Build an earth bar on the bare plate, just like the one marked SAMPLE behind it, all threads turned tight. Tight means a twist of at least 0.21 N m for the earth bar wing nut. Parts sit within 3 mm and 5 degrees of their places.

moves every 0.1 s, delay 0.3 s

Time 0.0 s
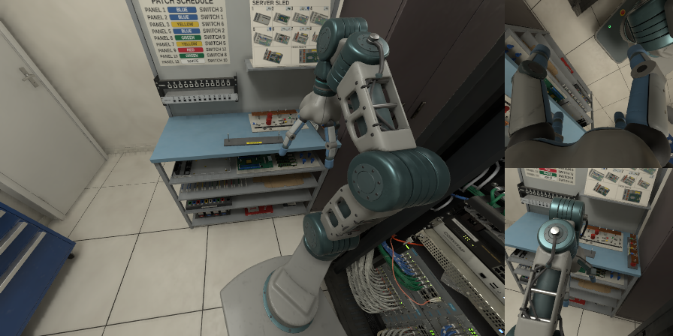C545 R547580356500600500407500464160t500407658i593500658m500593658r407500658e559552295

hold
R500497500
R500491500e500491500
R500482500e500482500
R500476500e500477501
R500474500e499478502
R500476500e499479501
R500479500e500479500
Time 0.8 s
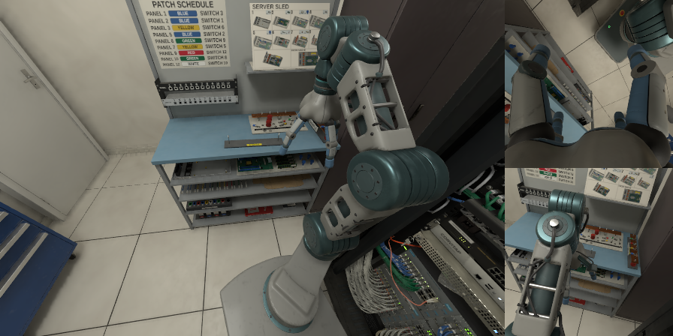C545 R547579356500600500407500464160t500407658i593500658m500593658r407500658e559551295

R500482500e501479498
R500488500e502482496
hold
hold
hold
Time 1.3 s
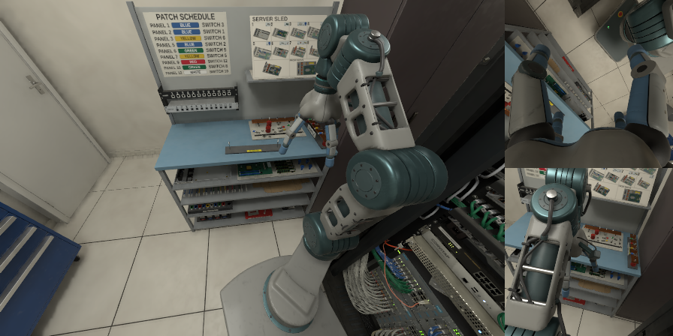C545 R547579356500600500407500464160t500407658i593500658m500593658r407500658e558553296

hold
hold
R499510508
R498523517
R497539528500499500500
R495550536500498500500
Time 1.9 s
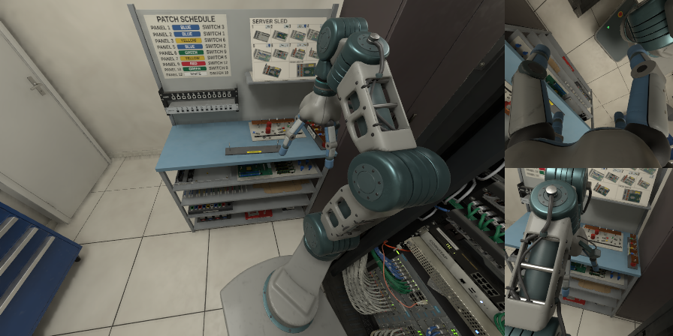C545 R547580356500600500407500464160t500407658i593500658m500593658r407500658e559552295

R493555540500498500500
R492556542501498500500
R492555542
R491553541501498500500
R493542535
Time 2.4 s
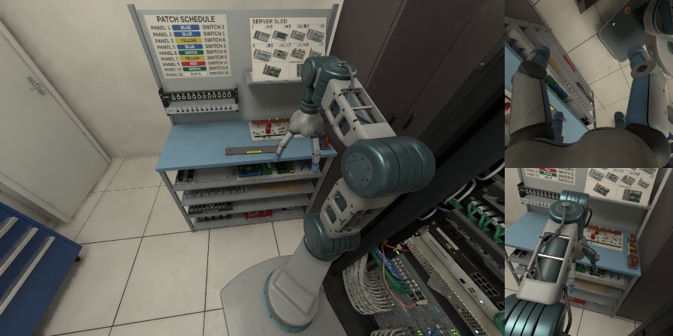C545 R545604373500600499407500462160t500407658i593500658m500593658r407500658e557551306

R495528525
R497513513
hold
hold
R500500499
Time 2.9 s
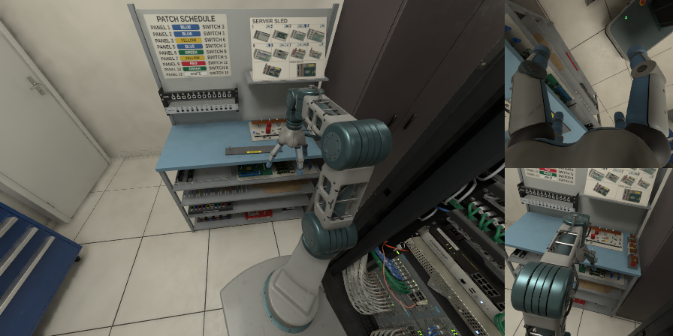C545 R541625390500600499408500460160t500407658i593500658m500593658r407500658e553553319

hold
R500500500
B506500498
B515500493
B526500488
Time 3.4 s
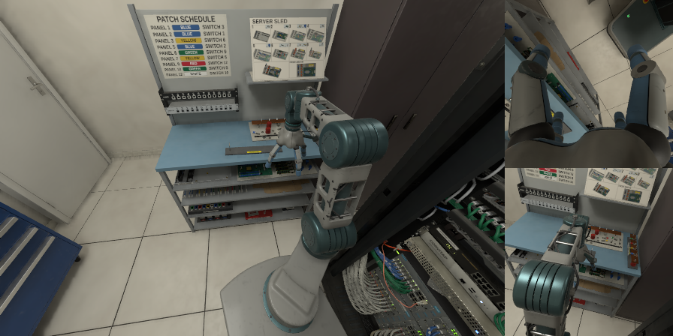C545 R541626391500600500408500460160t500407658i593500658m500593658r407500658e553553320

B536499483
B544499479
B551499478
B558499476
R500500501 B562498473
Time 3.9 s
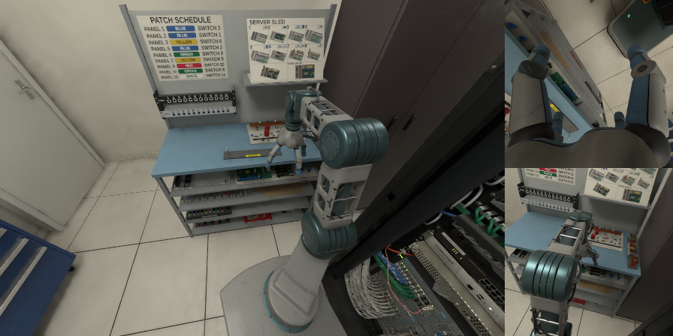C545 R541626391500600500408500460160t500407658i593500658m500593658r407500658e553553321

B564498471
B565498473
B564498473
B561498474
B557499476
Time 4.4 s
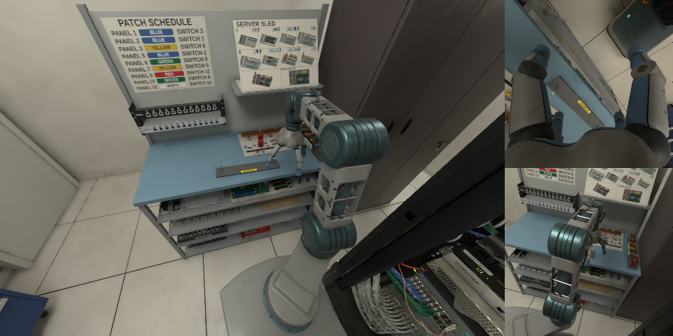C545 R541626391500600500408500460160t500407658i593500658m500593658r407500658e552553324

B551499479
B543499481
B534499485
B524500491
B513500495
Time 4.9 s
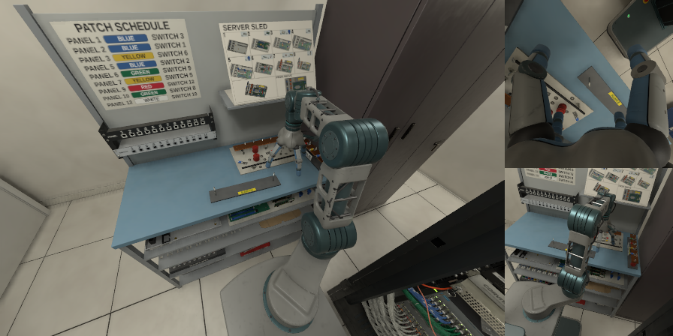C545 R541626391500600500408500460160t500407658i593500658m500593658r407500658e553553320

hold
hold
hold
hold
R502500499t500503500i497500500m500497500r503500500
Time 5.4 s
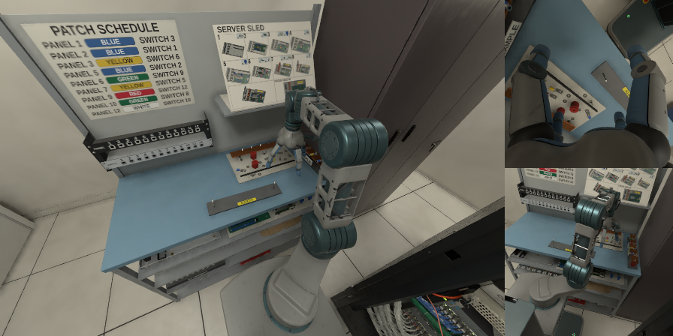C545 R541626391500600500408500460160t500407658i593500658m500593658r407500658e553553320

R504501497500501500500t500512500i488500500m500488500r512500500
R507505495500507500500
R508509494500515500500t500511500i489500500m500489500r511500500
R508515494500526500500t500511499i490500499m500490499r510500499
R506521495500535500500t500511500i489500500m500489500r511500500
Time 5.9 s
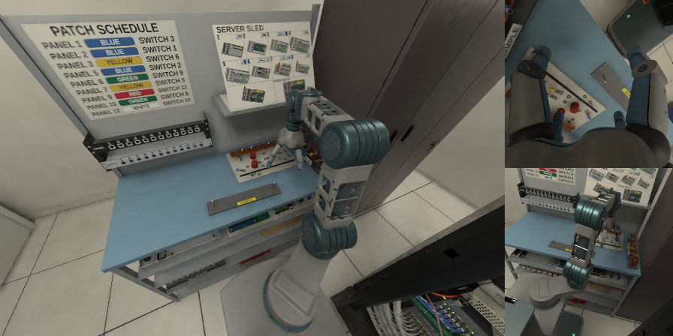C545 R542626390500600500408500461160t500411658i590500658m500590658r410500658e554553320

R503525497500538500500t500511500i489500500m500489500r511500500
R502525498500537500500t500512500i488500500m500489500r511500500
R501521499500530500500t500512500i489500500m500489500r511500500
R500516500500521500500t500511500i489500500m500489500r511500500
R500511500500511500500t500512500i489500500m500489500r511500500
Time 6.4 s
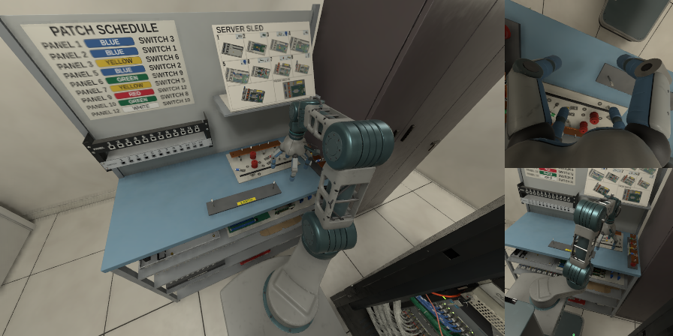C545 R545637388500600500401500516121t500431658i571500658m500571658r429500658e554553319

R500507500t500512500i488500500m500489500r511500500
R500503500t500512500i488500500m500488500r512500500
R500501499t500512500i488500500m500488500r512500500
Rt500512500i488500500m500488500r512500500
Rt500511500i487500500m500487500r513500500
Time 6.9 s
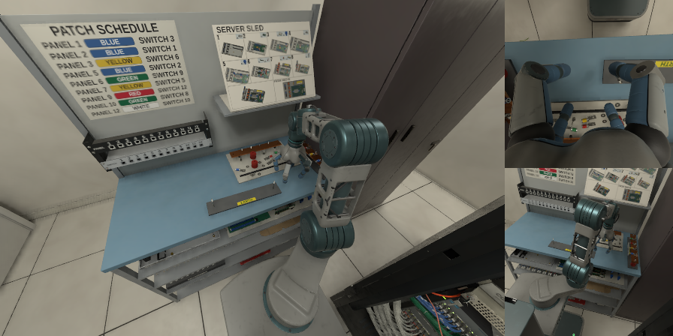C545 R546643388500600500409500542087t500449658i555500658m500555658r445500658e553553321

Rt500506500i488500500m500488500r512500500
Rt500504500i494500500m500494500r506500500
Ri498500499m500498499r502500499
Rt500501500i498500500m500498500r502500500
hold
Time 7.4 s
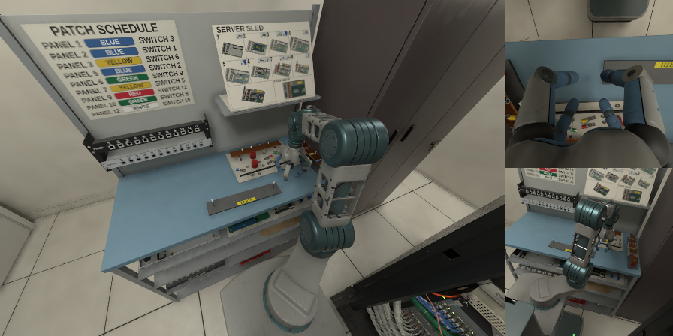C545 R546644387500600500409500542056t500464658i539500658m500539658r461500658e553553320

Ri498500500m500498500
R500502500
R500508501r501500500
R499516502
R499523502
R500528501501500500500
R500531500
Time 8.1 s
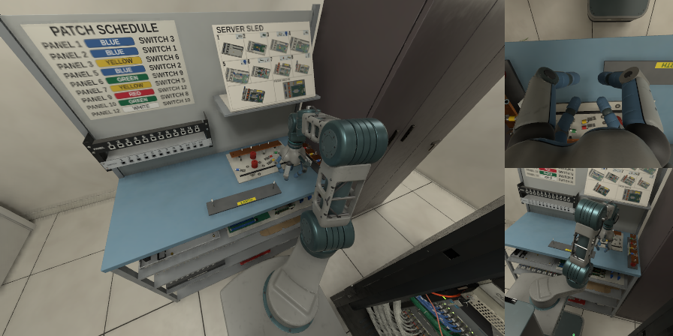C545 R546646388500600499409500542050t500466658i535500658m500535658r465500658e553553322

R500532500
R500526500
R500517500
R500509500
R499505499
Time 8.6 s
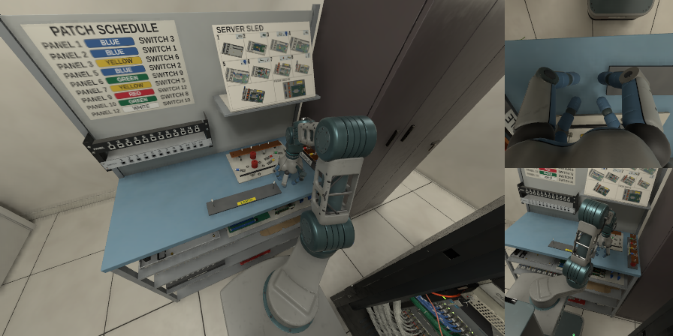C545 R545660388500600500409500541050t500466658i535500658m500535658r465500658e552555328

R496502498
R490500496
R481500493
R473500490
R462500487i503500501
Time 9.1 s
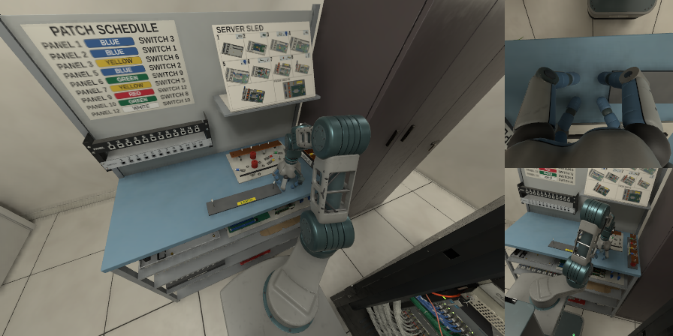C545 R545665388500600500409500542050t500466658i535500658m500535658r465500658e552556331

R456500485i506500502
R455500484499498501500i508500502m500507502
R456500484i510500503m500509503
R456500484i511500503m500510503
R456500484i513500503m500511503e487500497
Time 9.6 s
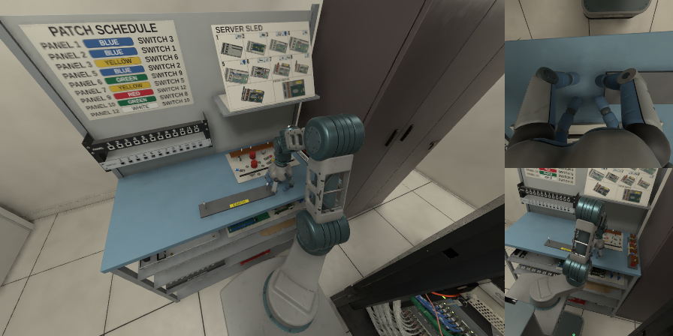C545 R530665382501600501409501542044t500466658i528500656m500529656r465500658e544555328

R457500484i514500503m500512503
R458500484i515500503m500513503
R457500484i515500503m500514503
R456500484i515500503m500514503
R457500484i515500503m500514503
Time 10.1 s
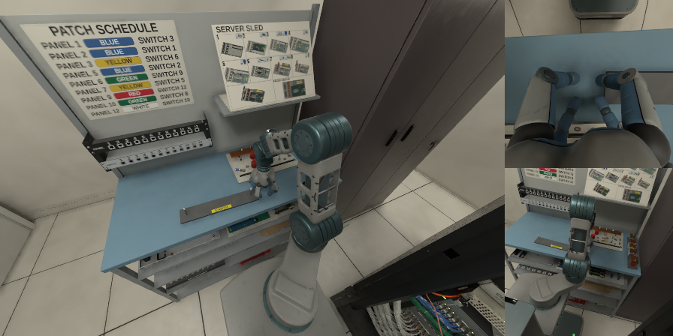C545 R513665376501600501409501542045t500466658i529500656m500529656r465500658e538554326

R457500484m500514503
R460500485i513500503
R463500487
R470500490m500513502
R478500493i512500502m500513502
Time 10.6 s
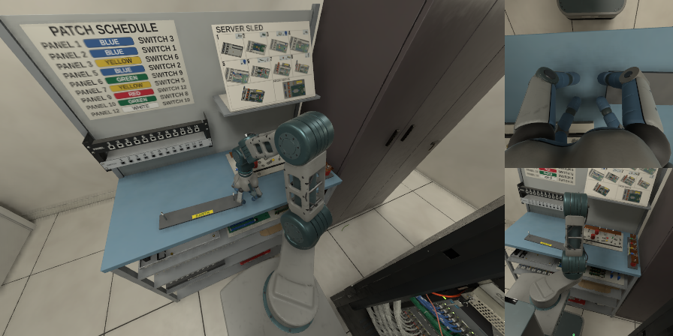C545 R494665369501600500409501542049t500466658i534500657m500533657r465500658e529554326

R486500495
hold
Rm500513502
hold
hold
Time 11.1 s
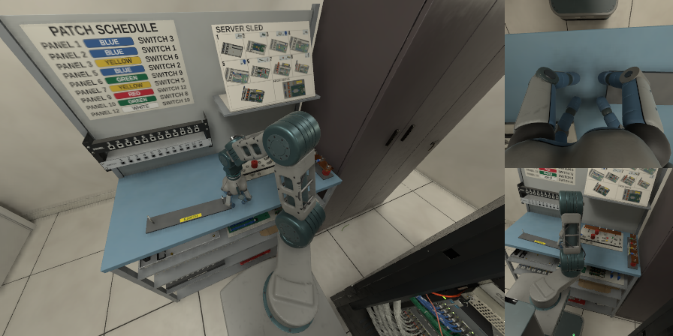C545 R484665365501600500409501542049t500466658i535500658m500534657r465500658e523554326

Ri509500502
Rm500511502
R498500500t500494499i514500501m500517501r493500499
R501496501t500482500i527500500m500530500r482500500
R504491502t500471500i542500496m500545496r471500500
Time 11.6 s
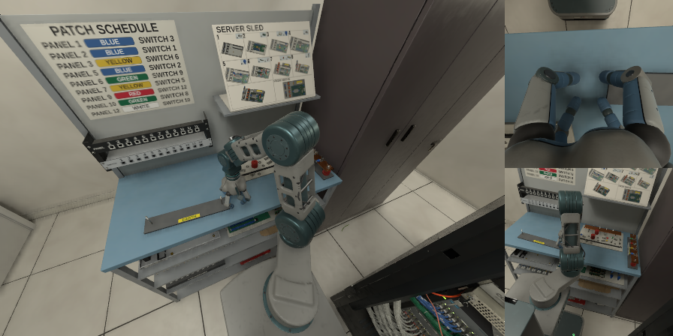C545 R483665364501600500409501542052t500466658i538500658m500537658r465500658e523554326

R504481503t500475500i538500495m500546494r475500500
R503471503i513500498m500540493
R505462504i494500500m500504499
R510457509i488500502m500485503
R524462524i491500501m500480504
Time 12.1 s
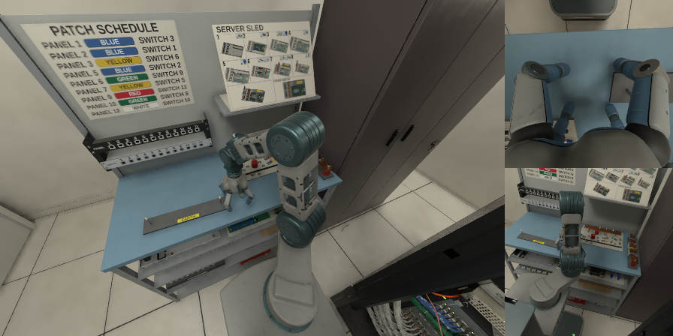C545 R485661365500600500409500541112t500440658i573500657m500571657r442500658e526553324

R539471539i495500501m500486503r499500500
R549484549500499500500
R551494551
R551499551500499499500
R552501552500498499500m500499500
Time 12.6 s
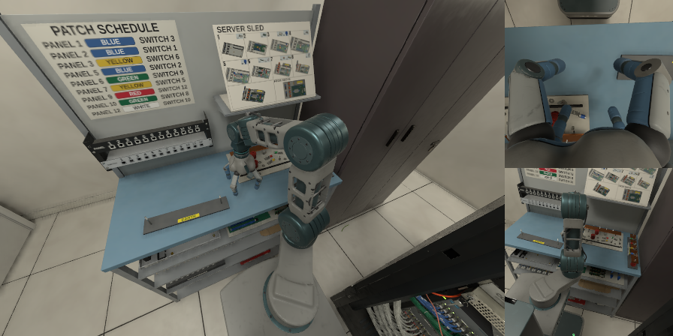C545 R497641377500600500409500541114t500435657i566500657m500568657r435500657e536552322

R552503552
R548507548
R533515533
R517522518
R506516507
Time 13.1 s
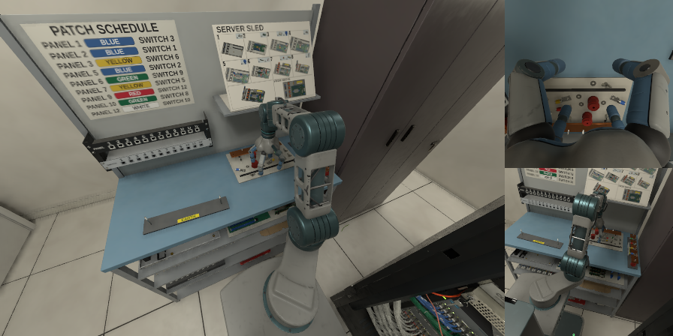C545 R524641404500600499408500538112t500435657i565500657m500566658r435500658e541558339

hold
hold
hold
hold
hold
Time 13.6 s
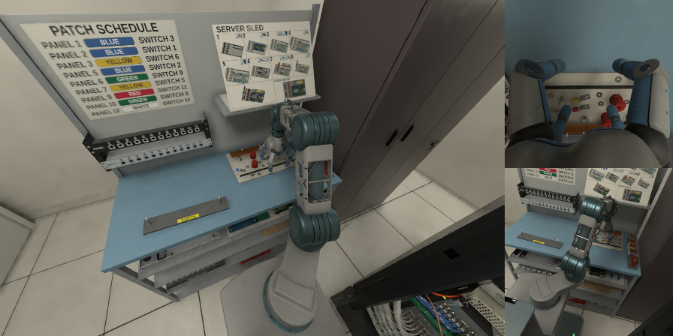C545 R531647411500600499408500538112t500435657i565500657m500566658r435500658e542561344

hold
R499513502e503504505
R499526503500499500500e502508509
R500531502
R499528501
R499521500
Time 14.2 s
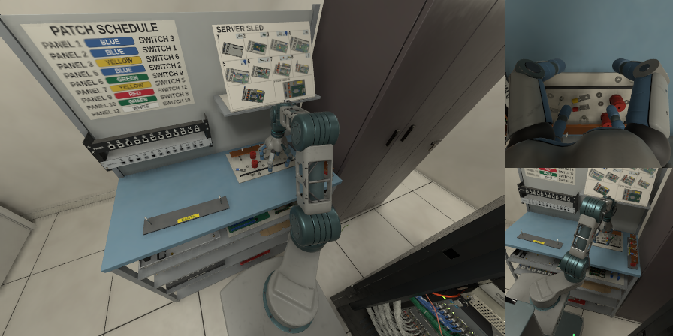C545 R531649412500600500408500538112t500435657i565500657m500566658r435500658e542562345

R500516499
R500511500
R500507500
R500504500
R500504500
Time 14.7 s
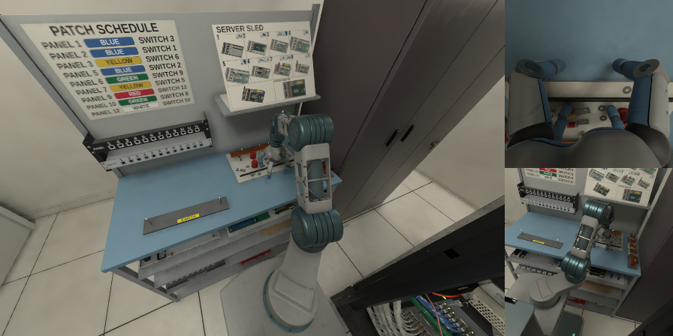C545 R531663412500600500407500537112t500435657i565500657m500566658r435500658e542565349

hold
hold
R502503496r499500500
R504502491
R508502482
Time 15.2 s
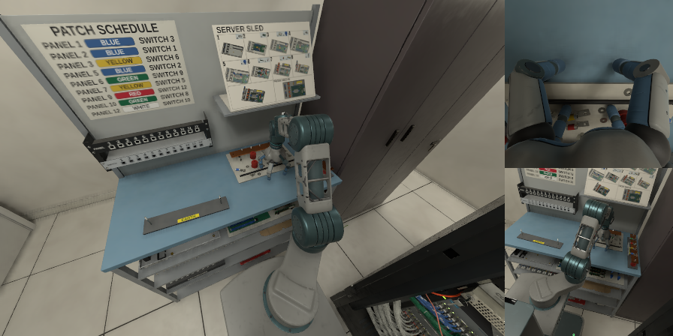C545 R531664413500600501407499537112t500435657i565500657m500565657r435500657e542565349

R511502474
R514502467
R517501464m500494501r504500501
R517501464m500493501
R516502464m500492501r505500501
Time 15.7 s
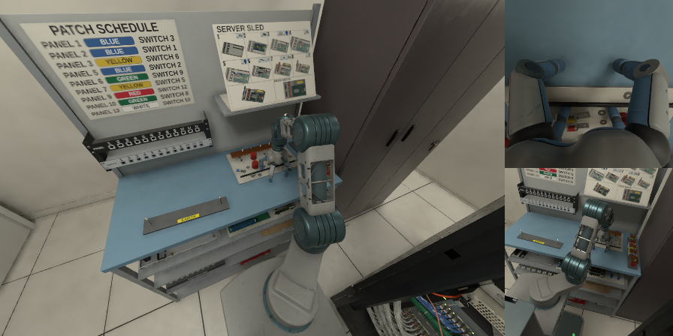C545 R533664407499600502407499537116t500435657i565500657m500570657r432500657e544562344

R516502463m500491500
R516502463m500490500r506500500
R516502463m500489500
R516502464r507500500
R516502464m500489500
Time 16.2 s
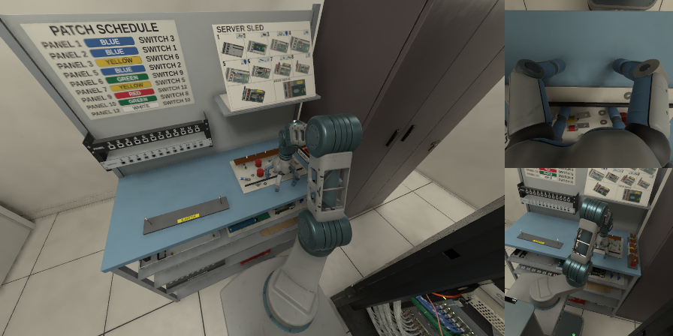C545 R540664391500600502407499538116t500435657i565500657m500570657r432500658e550557332

R516502464m500488500r507500500
R514502464m500487501r508500500
R513502467
R511502474m500487501r509500500
R508502481m500486500
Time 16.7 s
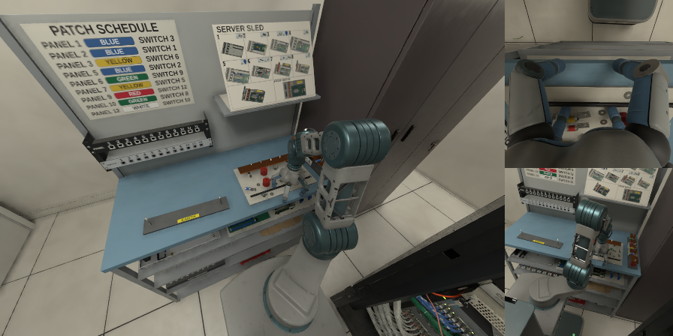C545 R547664375500600502407499538115t500435657i565500657m500569657r432500657e555553319

R505502488
Rm500485500
R503502493m500484500r509500500
hold
R503501494t500506500i494500500m500492501r505500501
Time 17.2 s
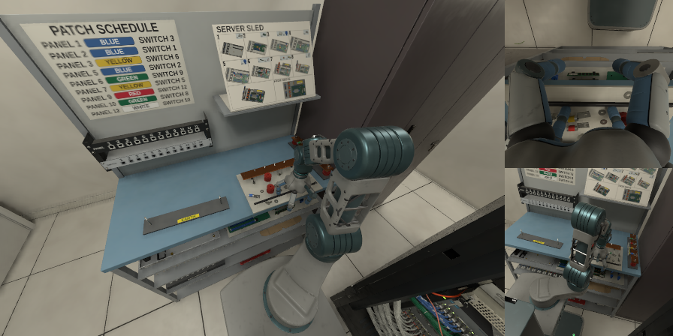C545 R550664366499600502407499538115t500435657i565500657m500568657r433500657e558552311

R501497497t500512500i488500500m500497500r502500500
R499491501t500512500i488500500m500499500r501500500
R499483502t500512500i488500500m500499500r501500500
R499476501t500512500i488500500e505498486
R498469501500500500500t500512500i488500500
R494464502t500512500i488500500
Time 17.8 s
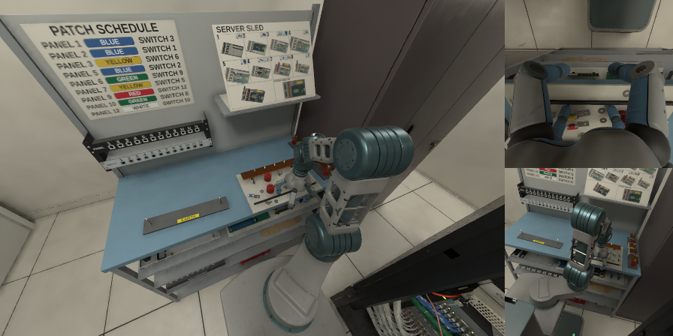C545 R550661367500600500407500538103t500446657i555500657m500567657r433500657e557552311

R477465509t500510500i488500500
R460470516500501500500t500502499i495500499m500492500r508500500
R449481520499502500500t500509497i485500495m500477499r523500499
R449492520t500502500i497500500m500490500r510500500
R463502515500501500500m500488500r512500500
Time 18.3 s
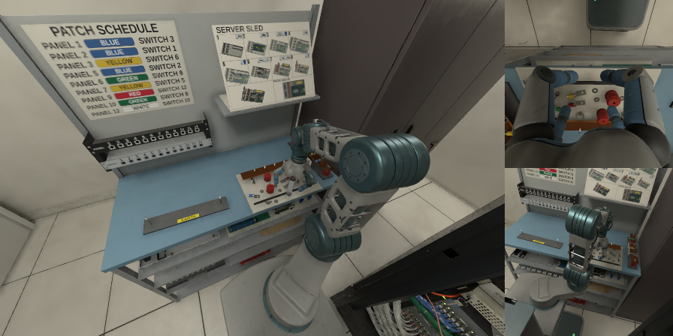C545 R544644369500600501407500538086t500463657i539500658m500568657r433500657e558551304

R480508508m500488500r512500500
R493506502
Rm500488500r512500500
Rt500501500i497500500m500494500r505500500
R500500500t500511497i484500495m500486496r514500496
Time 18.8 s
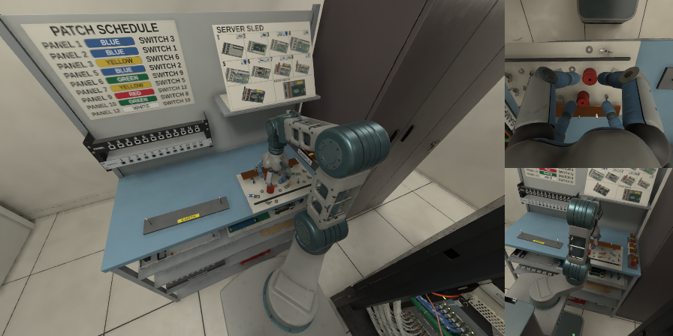C545 R525643377501600500408501540063t500465657i534500657m500548657r453500657e549551313

Rt500500501i501500500m500496500r504500500
Rt500499500i501500500m500499500r501500500
Rt500494501i508500502m500501502r498500502
hold
hold
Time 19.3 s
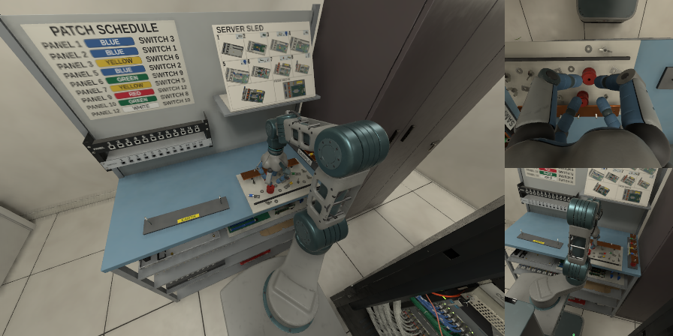C545 R525643377500600500408500540045t500470657i528500656m500534656r467500656e549551314

R500517501r501500500
R500534502500501500500
R499537502
R500530501
R500522500
R500516500
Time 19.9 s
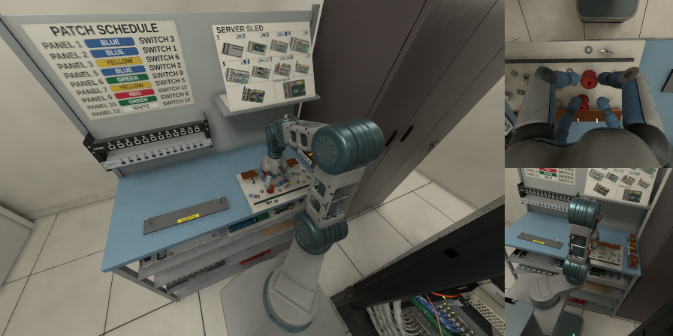C545 R525650377500600500409500541051t500465657i534500657m500535658r465500657e548552317

R500510500
R500505500
R500502500
hold
hold
